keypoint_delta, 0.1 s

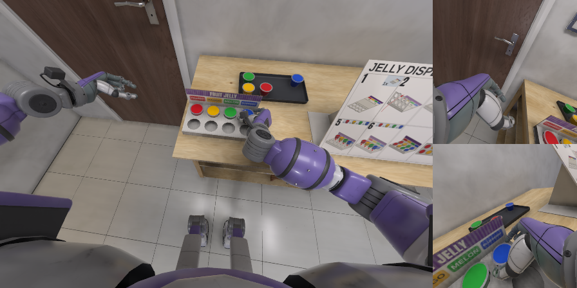R 125 462 348, -36 66 66, 88 0 48, 41, tips 15 9 124, 15 85 126, 6 44 74, -10 40 66. L -283 362 371, 76 61 22, 34 -8 -94, 22, tips 15 -21 124, 15 -73 125, 7 -43 74, -10 -41 66. Base. Head 3 65. Camera 504, 0 90 43, 100 0 0

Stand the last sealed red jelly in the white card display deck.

R499500500497499498505499503t500498500i500502500m500500501r500500500 L500500500502500496498500504t500500500i500500500m500499500r500500500
